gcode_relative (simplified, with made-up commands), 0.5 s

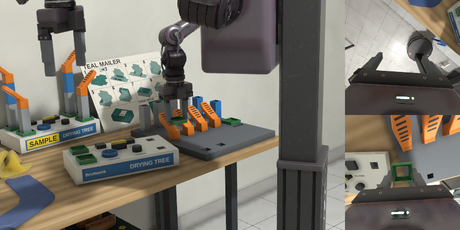R 359 -312 122, 0 0 -100, -67 -74 0, 53. L 335 387 433, 0 0 -100, 0 -100 0, 110. Base. Camera -279 1340 616, 36 -90 -26, -93 -36 -4

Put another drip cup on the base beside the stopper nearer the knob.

T1 G91 G1 X66.0 Y63.1 Z-22.1 A0.0 B0.1 C-2.8 S48.2
T2 G91 G1 X0.3 Y1.2 Z-0.5
